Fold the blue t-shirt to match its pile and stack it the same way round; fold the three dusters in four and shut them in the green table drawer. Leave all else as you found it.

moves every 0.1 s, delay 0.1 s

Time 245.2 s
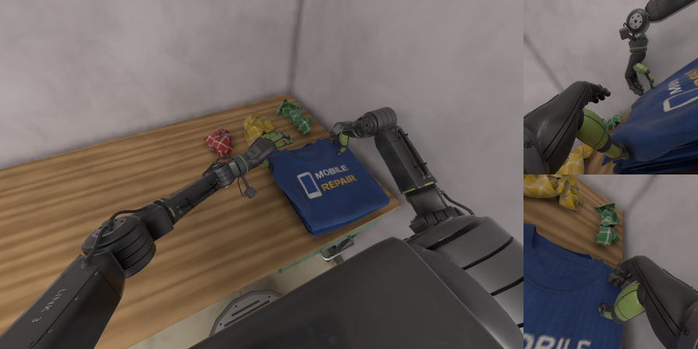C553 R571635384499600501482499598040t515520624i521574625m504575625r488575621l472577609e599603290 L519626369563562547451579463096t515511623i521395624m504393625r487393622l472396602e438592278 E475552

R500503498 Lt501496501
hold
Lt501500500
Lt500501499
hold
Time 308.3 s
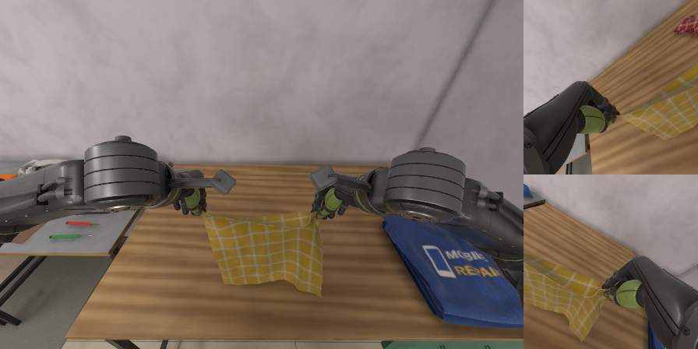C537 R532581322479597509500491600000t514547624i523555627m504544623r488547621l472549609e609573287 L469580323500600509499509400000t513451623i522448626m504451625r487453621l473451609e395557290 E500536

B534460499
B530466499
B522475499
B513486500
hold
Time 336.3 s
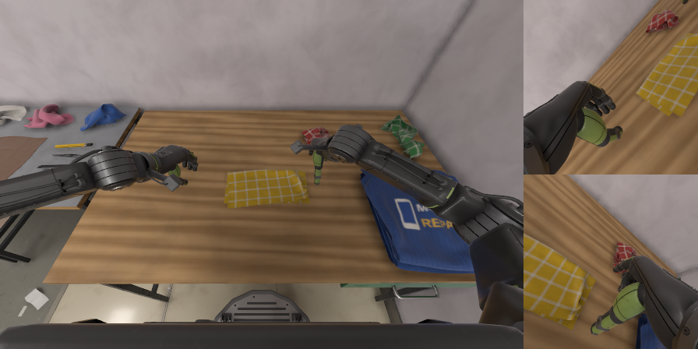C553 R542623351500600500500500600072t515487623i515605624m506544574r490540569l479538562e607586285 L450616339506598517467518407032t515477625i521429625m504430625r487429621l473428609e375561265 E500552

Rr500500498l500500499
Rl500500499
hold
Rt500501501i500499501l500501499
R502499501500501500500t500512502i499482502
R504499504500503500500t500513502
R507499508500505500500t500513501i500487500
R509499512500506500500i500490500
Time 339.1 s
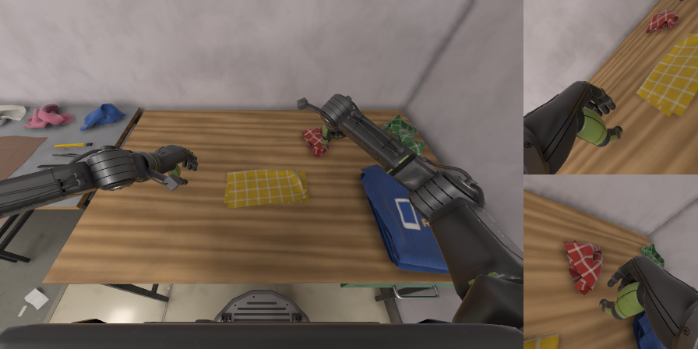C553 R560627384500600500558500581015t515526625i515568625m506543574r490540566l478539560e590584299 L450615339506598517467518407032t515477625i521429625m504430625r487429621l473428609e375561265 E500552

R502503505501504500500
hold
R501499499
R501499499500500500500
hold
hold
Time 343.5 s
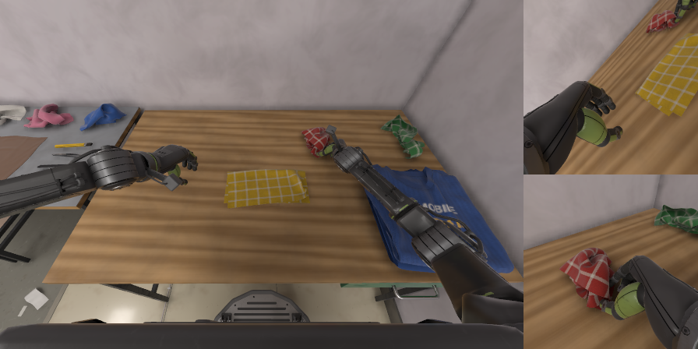C553 R562648391457577548574500567015t515526625i515568625m506543574r490540566l478539560e595603281 L450615339506598517467518407032t515477625i521429625m504430625r487429621l473428609e375561265 E500552

R501502499
R501502499
R501502499
R500503499
R500503499
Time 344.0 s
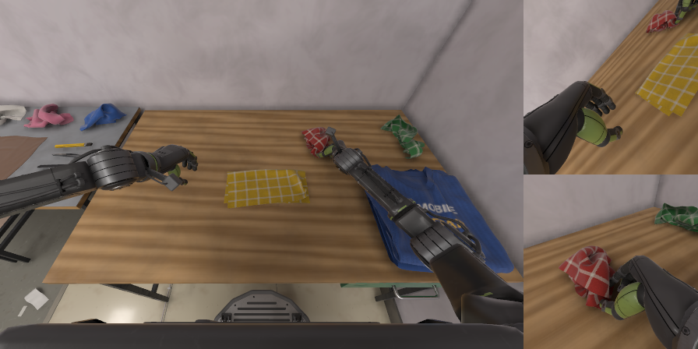C553 R562649391457577548574500567015t515526625i515568625m506543574r490540566l478539560e595604281 L450615339506598517467518407032t515477625i521429625m504430625r487429621l473428609e375561265 E500552

R500499499
hold
Rt498500500
hold
hold
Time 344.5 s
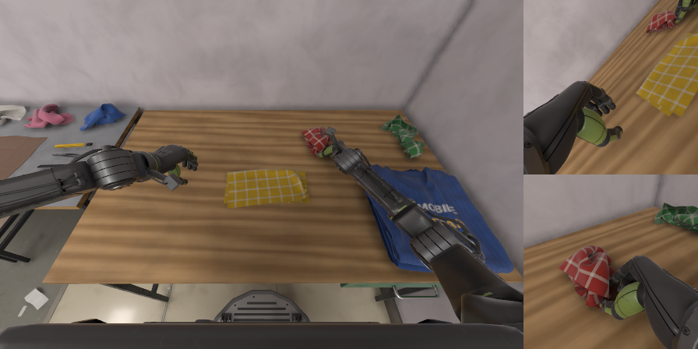C553 R562649391457577548574500567014t515526625i515568625m506543574r490540566l478539560e595604281 L450615339506598517467518407032t515477625i521429625m504430625r487429621l473428609e375561265 E500552

hold
hold
R501500499
R501501499t498500499
hold
R500501499
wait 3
Rt498503501i500495500
Rt499503501
Rt499504501i500494500
Rt499506500i500494500
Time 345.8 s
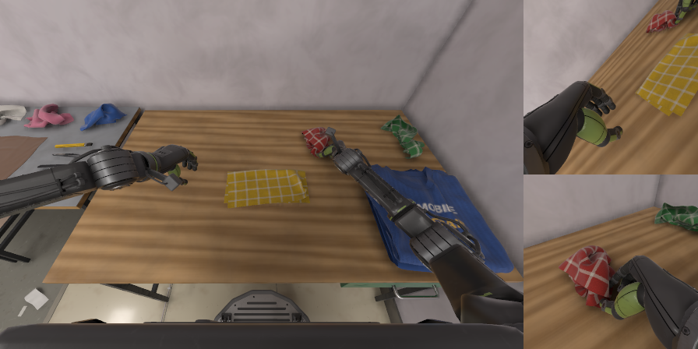C553 R562649391457577548574500567012t516527625i515564626m506543574r490540566l478539560e595604281 L450615339506598517467518407032t515477625i521429625m504430625r487429621l473428609e375561266 E500552

Rt499507500i501494500
Rt499507499i501494500
Rt499507499i501494500
Rt498507499i501494500
Ri501494499
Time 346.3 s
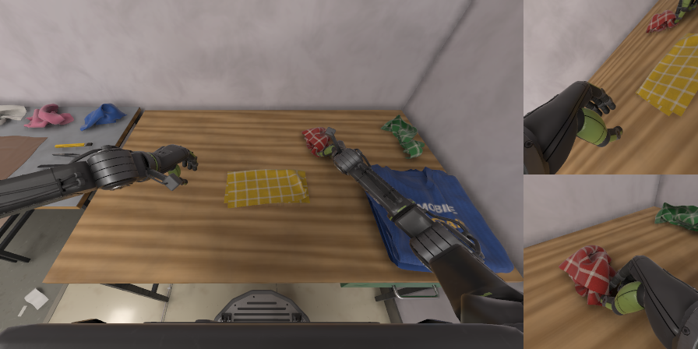C553 R562649391457577548574500567000t517534625i516556626m506543574r490540566l478539560e595604281 L450615339506598517467518407032t515477625i521429625m504430625r487429621l473428609e375561266 E500552

Rt498505500i501493498
Rt498505500
Rt498506500
R501501499t499510497i501493498
Rt501525489i504477490m500500497r500500498l501500498
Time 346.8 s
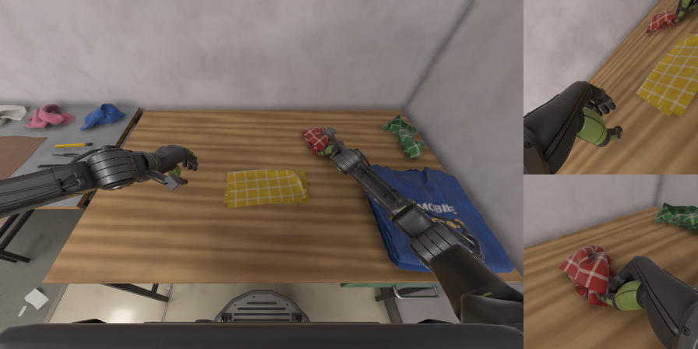C553 R562649391457577548574500567000t517538626i517552626m506543574r490540566l478539560e595604281 L450615339506598517467518407032t515477625i521429625m504430625r487429621l473428609e375561266 E500552

Rt503539478i507463478r500500497
Rt504543474i509461473m500500497r500500497l501501497
Ri509461473m500500497r500500497
Rt504542475m500500497r500500497l501500498
Rm500500497r500500497l500500498
Rm500500497r500500497l500500498
Rm500500497l500500498
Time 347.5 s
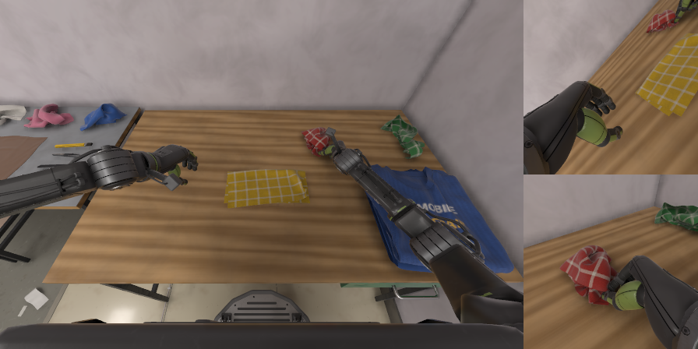C553 R562650391457577548574500567000t517541625i517549625m506544569r490540561l479540555e595604281 L450615339506598517467518407032t515477625i521429625m504430625r487429621l473428609e375561265 E500552

Rm500500497r500501497l500501498
Rm500500497l500501498
Rl500501498
Rm500501498r500501499
Rl500501499
Rm500501499r499501499
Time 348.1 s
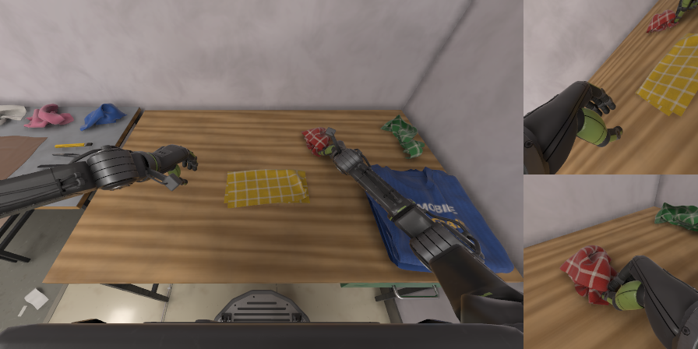C553 R562650391457577548574500567000t517541625i517549625m506545563r490542557l478542551e595604281 L450615339506598517467518407032t515477625i521429625m504430625r487429621l473428609e375561265 E500552

Rr499501499
hold
Rr500501499
hold
Rr500501500
hold
R501498498
R502495497499500499500
R502491497499499499500
R502486497499499499500t502536481i507467480r500500499
R502484497498499499500t501529487i505474486m500501499r500501498l500501499
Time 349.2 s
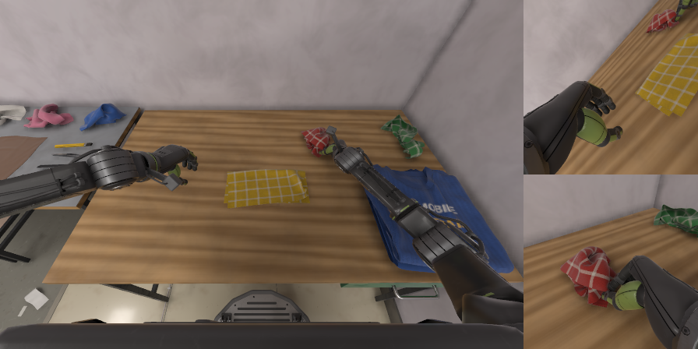C553 R563648390457578546574500568000t517541625i517550625m506545563r490543556l478542551e596603280 L450615339506598517467518407032t515477625i521429625m504430625r487429621l473428609e375561265 E500552

R502483497498498498500t500522491i504480491r500501499
R502482498498498498500
R502481498498499498500l501499500
R501479499498498497500m500499501r500500501l501499501
R501478499497496494500
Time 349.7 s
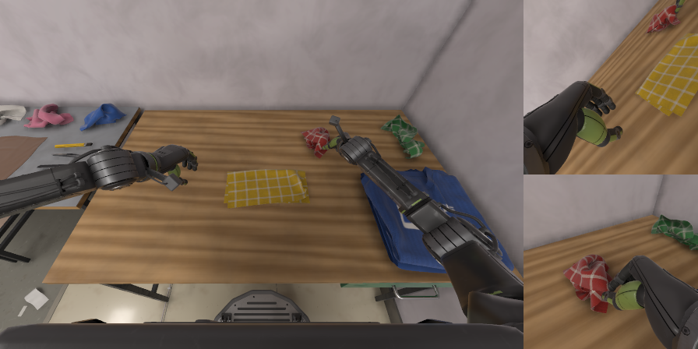C553 R564639389459581542572500569000t516540625i517550625m506546562r490544555l478542550e599600281 L450615339506598517467518407032t515477625i521429625m504430625r487429621l473428609e375561265 E500552

R501477499496495492500
R501475500496494492500e505483511
R500473500497494492500e505482511
R501471500497494492500
R501469501496495492500
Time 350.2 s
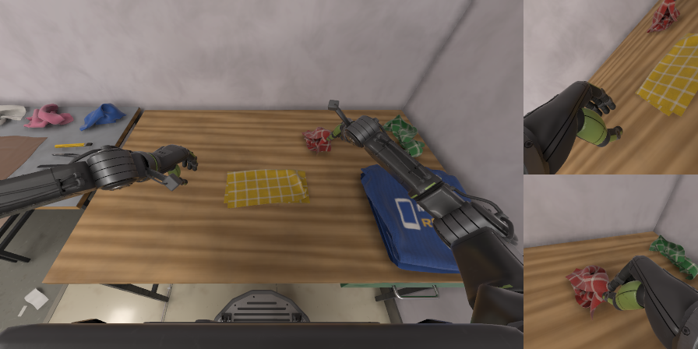C553 R565626389468589533564494576000t515541625i517550625m506545563r490544556l478542551e602592286 L450615339506598517467518407032t515477625i521429625m504430625r487429621l473428609e375561265 E500552

R500469501496495492500
R500474501497496493500
R500480500498497495500
R500489500499498498500
hold
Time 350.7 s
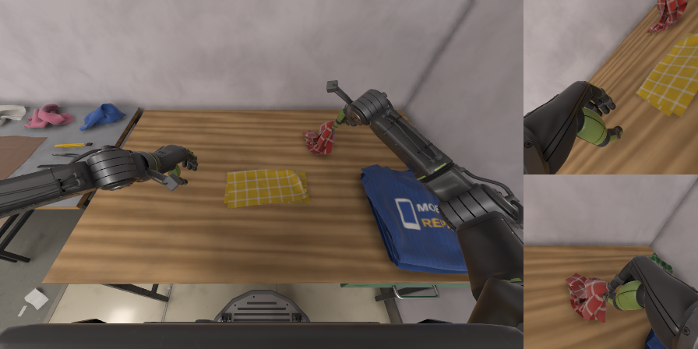C553 R565613390476594526557492581000t515541625i517550625m506545563r490544556l478542551e602584291 L450615339506598517467518407032t515477625i521429625m504430625r487429621l473428609e375561265 E500552

R501499499
hold
hold
hold
hold
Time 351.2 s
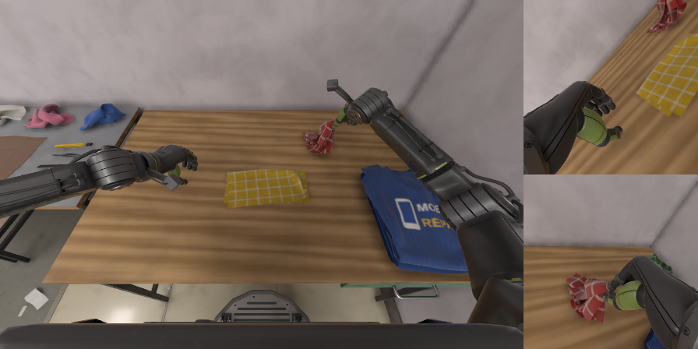C553 R565613390476594526557492582000t514541625i517550625m506545563r490544556l478542551e602584291 L450615339506598517467518407032t515477625i521429625m504430625r487429621l473428609e375561265 E500552

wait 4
R500491499501499498500
R500482499502498496500
R499472498503496494500
R498467497503495493500e504485504
R498464497503495493500
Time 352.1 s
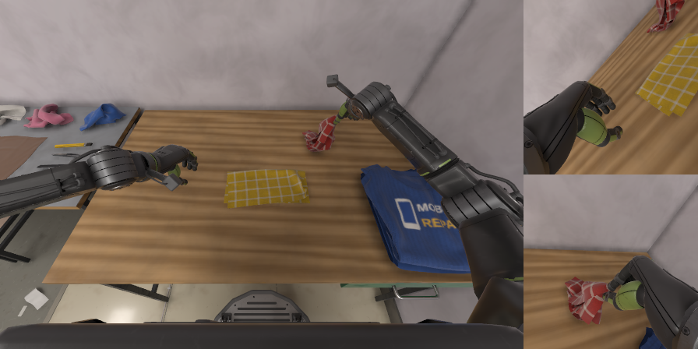C553 R565607390480594528554487583000t514541625i517550625m506545563r490544556l478542551e603582292 L450615339506598517467518407032t515477625i521429625m504430625r487429621l473428609e375561265 E500552

R498464498503494492500
R498465497504494492500
R497466497504495492500
R497467497503495493500
R495467497503494493500
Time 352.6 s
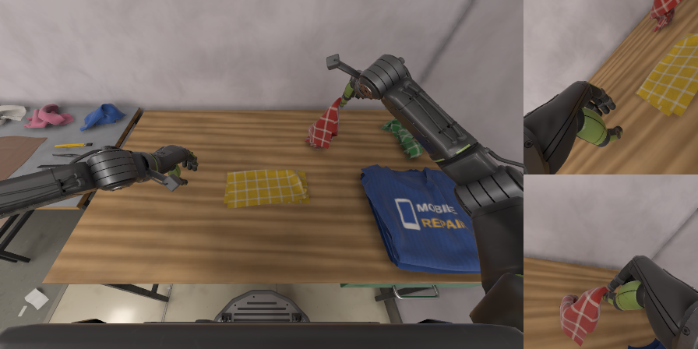C553 R564588389491594532542474587000t514541625i517550625m506545563r490544556l478542551e604574294 L450616339506598517467518407032t515477625i521429625m504430625r487429621l473428609e375561265 E500552

R496468496504494493500
R495469495504494493500e503486502
R494470494504493494500e503486502
R491471492504492495500e503487501
R488471490505492496500
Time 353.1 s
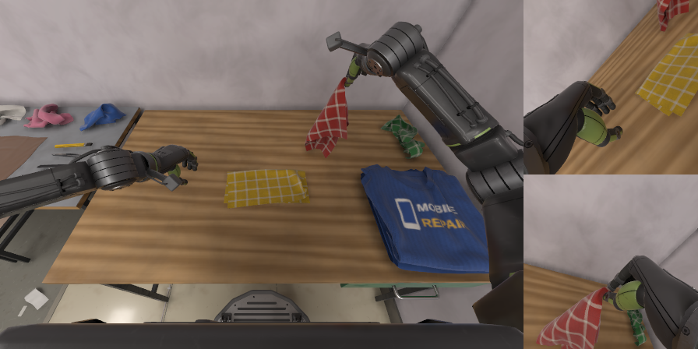C553 R562571388499592538528464589000t513541625i517550625m506545563r490544556l478542551e605567296 L450615339506598517467518407032t515477625i521429625m504430625r487429621l473428609e375561265 E500552

R485472487505492496500
R483473486504492496500
R482474484504492496500
R480474483504492496500
R479476483504492496500
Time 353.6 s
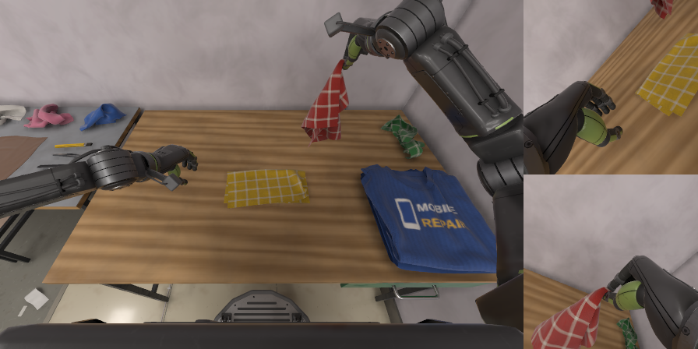C553 R553557382500589545512455588000t513541625i517550625m506545563r490544556l478542551e605562296 L450615339506598517467518407032t515477625i521429625m504430625r487429621l473428609e375561265 E500552

R482480485503494496500
R487486489502496498500
R493492494501497499500
R499497497
hold
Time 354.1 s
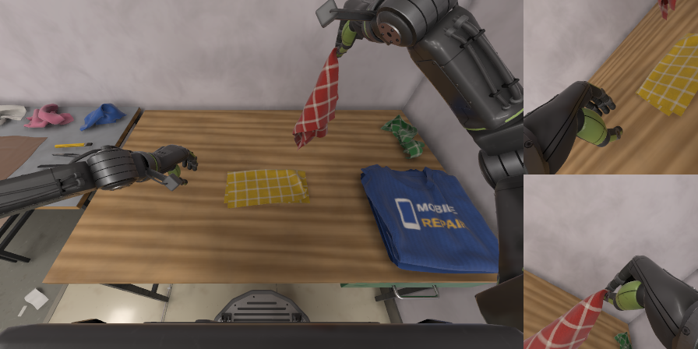C553 R545548376500587550500450587000t513541625i517550625m506545563r490544556l478542551e604558298 L450615339506598517467518407032t515477625i521429625m504430625r487429621l473428609e375561265 E500552

hold
hold
hold
hold
hold
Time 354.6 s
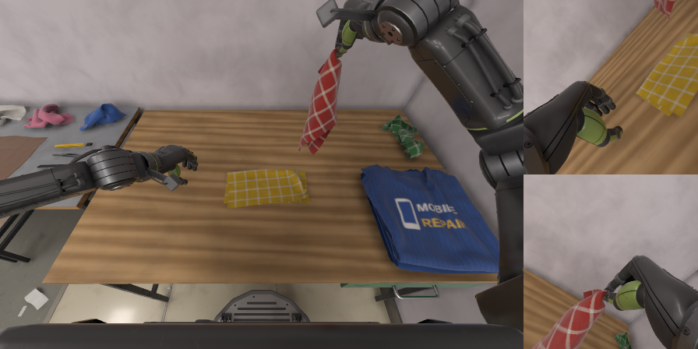C553 R545548376500587550500450587000t513541625i517550625m506545563r490544556l478542551e604558298 L450615339506598517467518407032t515477625i521429625m504430625r487429621l473428609e375561265 E500552

hold
B497501500
B486502500
R500498497501500500500 B472504500
B458506500
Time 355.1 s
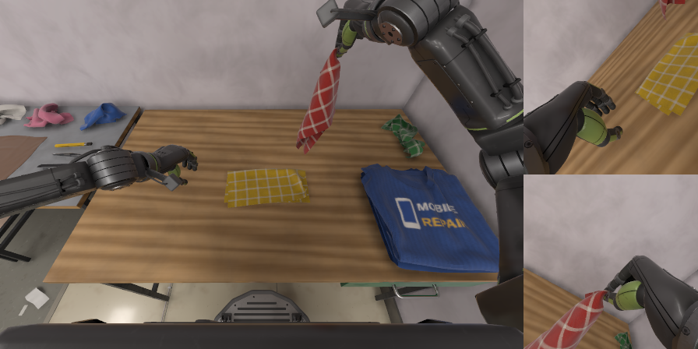C553 R545549376500587549500451587000t513541625i517550625m506545563r490544556l478542551e604558296 L450616338506598516467517407032t515477625i521429625m504430625r487429621l473428609e375561263 E500552

B448508500
B442509500
B441510500
B442509500
B450507500
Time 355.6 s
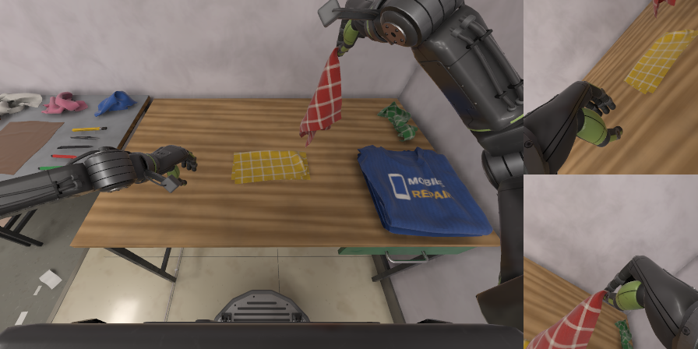C553 R545549374500587550500450587000t513541625i517550625m506545563r490544556l478542551e605558293 L450616336506598516467517407032t515477625i521429625m504430625r487429621l473428609e374561260 E500552

B461506500
B475504500
B491502500
hold
hold
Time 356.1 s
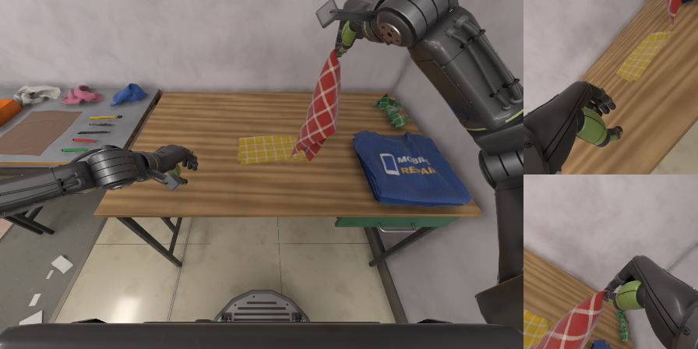C552 R545547378500586551500449586000t513541625i517550625m506545563r490544556l478542551e604559303 L450615341506598518467519408032t515477625i521429625m504430625r487429621l473428609e375561270 E500552

hold
hold
hold
hold
R500501503
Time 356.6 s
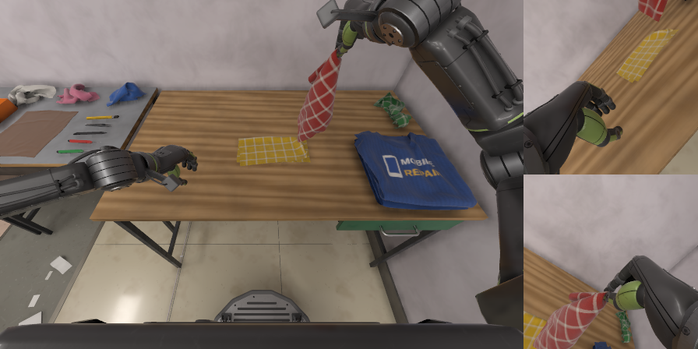C553 R545548376499586550500450586000t513541625i517550625m506545563r490544556l478542551e604558298 L450615338506598517467518407032t515477625i521429625m504430625r487429621l473428609e375561265 E500552

hold
hold
hold
hold
hold
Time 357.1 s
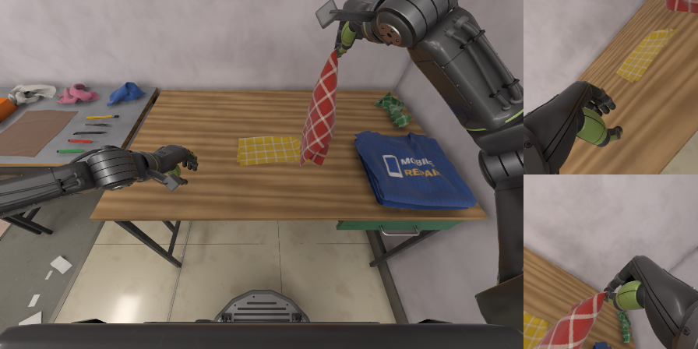C553 R545548376500587550500450587000t513541625i517550625m506545563r490544556l478542551e604558298 L450615339506598517467518407032t515477625i521429625m504430625r487429621l473428609e375561265 E500552

hold
E500492
E500471
E500447
E500436
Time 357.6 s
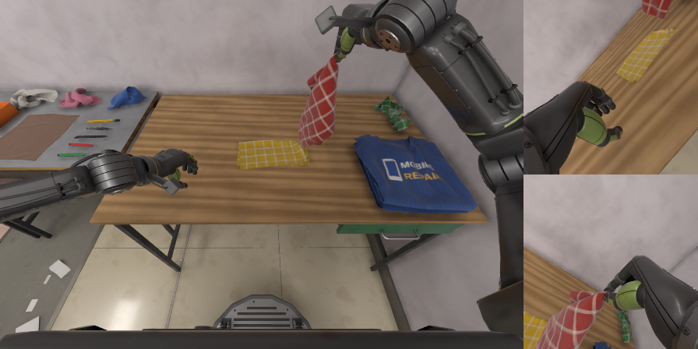C551 R545549376500587550500450587000t513541625i517550625m506545563r490544556l478542551e604559298 L450616338506598517467518407032t515477625i521429625m504430625r487429621l473428609e375561265 E500550

E500447
hold
hold
hold
hold
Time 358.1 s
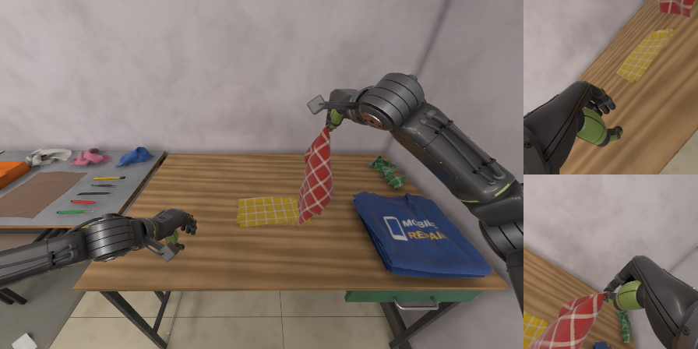C537 R545554373499587550500450587000t513541625i517550625m506545563r490544556l478542551e604564295 L450621336506598517467518407032t515477625i521429625m504430625r487429621l473428609e375567262 E500536

hold
hold
hold
hold
hold
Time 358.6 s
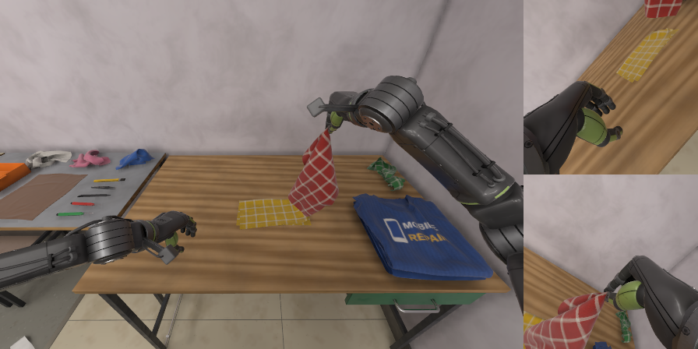C537 R545554373499587550500450587000t513541625i517550625m506545563r490544556l478542551e604564295 L450621336506598517467518407032t515477625i521429625m504430625r487429621l473428609e375567262 E500536

hold
hold
hold
hold
R500499499 Lt500501500i500499500m500498500r500499500l500498500
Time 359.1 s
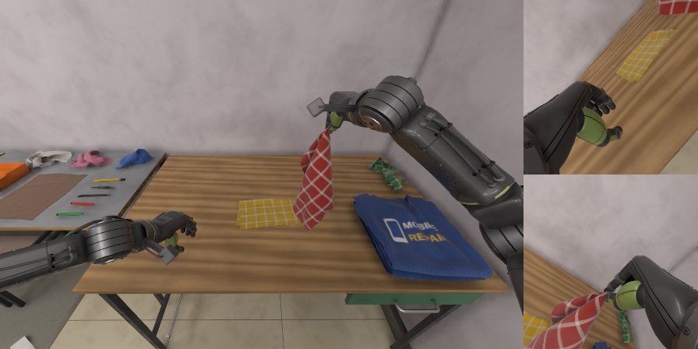C537 R545554373499587550500450587000t513541625i517550625m506545563r490544556l478542551e604564295 L450621336506598517467518407032t515477625i521429625m504430625r487429621l473428609e375567262 E500536

R496499498 L504496497503501499500t500506500i500494500m500494500r500494500l500494500
R490499497 L507494495506502498500l500494500
R484498496 L511491493509503496500t500504500
R479498496 L514488492511503495500i500499500
R477499496 L515487491512504494500
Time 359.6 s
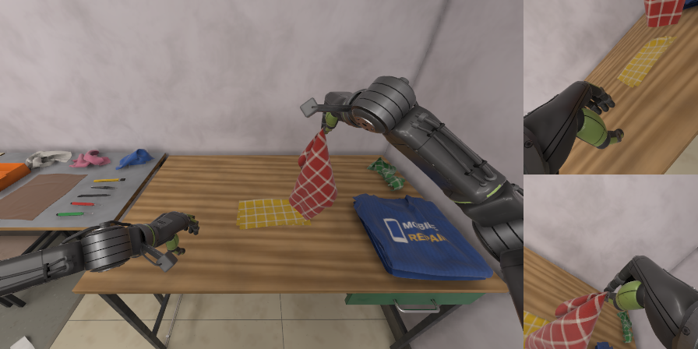C537 R541554373499587550500450587000t513541625i517550625m506545563r490544556l478542551e601564297 L452619335509597524465526410043t515482625i521424625m504424625r487423621l473422609e374567260 E500536

R477499495 L515487491512504494500
R477498495 L515487491512504494500
R477499496 L515487491512504495500
R478500496 L515488491512504495500
R478499496 L516488492513504494500
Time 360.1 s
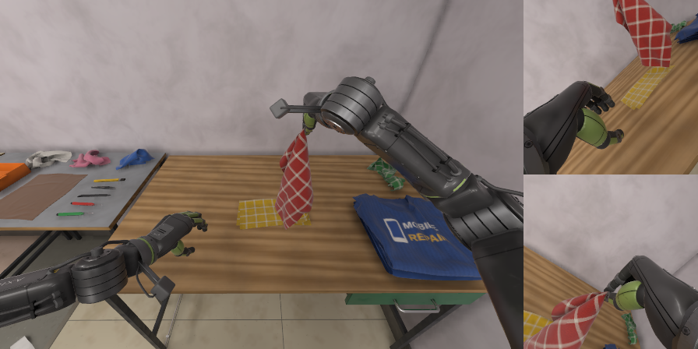C537 R528554371500587550500450587000t513541625i517550625m506545563r490544556l478542551e592563303 L461612331522587544463549421044t515483625i521424625m504424625r487423621l473421609e373570256 E500536

R478498495e482494508 L516488492513504494500
R479498495e484494507 L515488491512504495500e501508498
R483499496e486496505 L512491493510503496500e502508499
R488499497 L510492495507503497500
R494500498 L506496497504502498500
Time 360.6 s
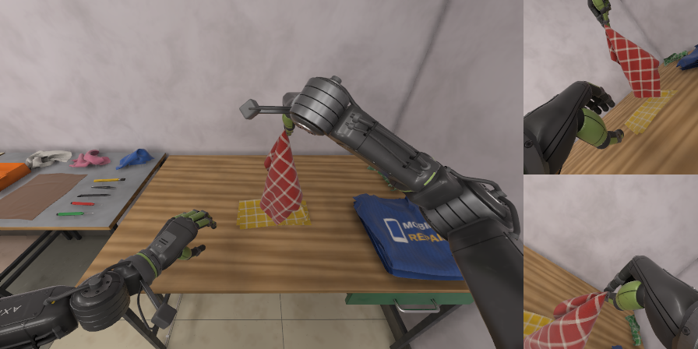C537 R517554369500586550500450586000t513541625i517550625m506545563r490544556l478542551e584561307 L469606328533573560464568436044t515483625i521424625m504424625r487423621l473421609e374575254 E500536

hold
L502499499500500500500
L501499499
hold
hold
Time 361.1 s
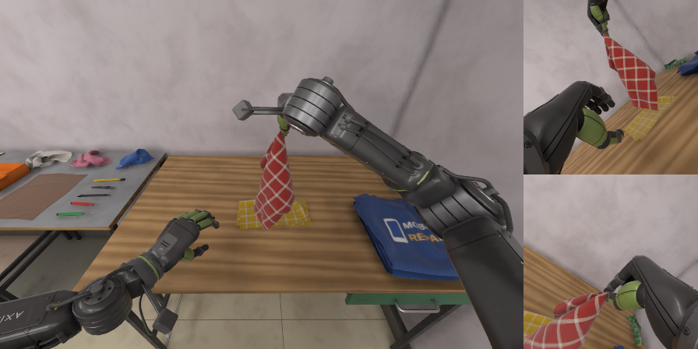C537 R515554369500587550500450587000t513541625i517550625m506545563r490544556l478542551e582561307 L470605327535571561465571439044t515483625i521424625m504424625r487423621l473421609e374576254 E500536

hold
R502499499
L502499498
R502499498
hold
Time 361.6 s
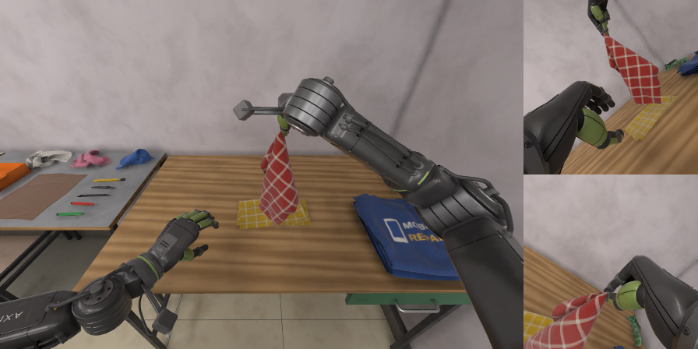C537 R515554369500586550500450586000t513541625i517550625m506545563r490544556l478542551e582561307 L470605327535571561465571439044t515483625i521424625m504424625r487423621l473421609e374576254 E500536

hold
hold
hold
R501499499
hold
